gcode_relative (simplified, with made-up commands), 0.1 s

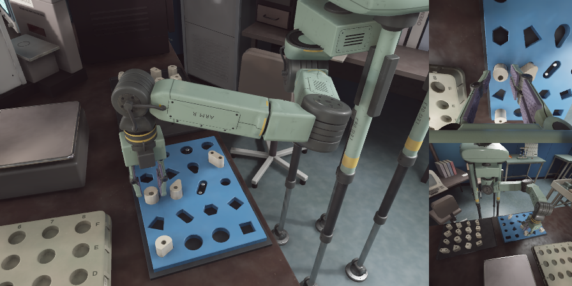R 719 216 64, 0 -1 -100, -100 0 0, 39. Base. Camera 753 801 659, -23 -73 -64, -95 31 0

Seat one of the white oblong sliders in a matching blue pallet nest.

G91 G1 X-0.1 Y-9.2 Z6.5 A-0.1 B0.0 C0.6 S39.3
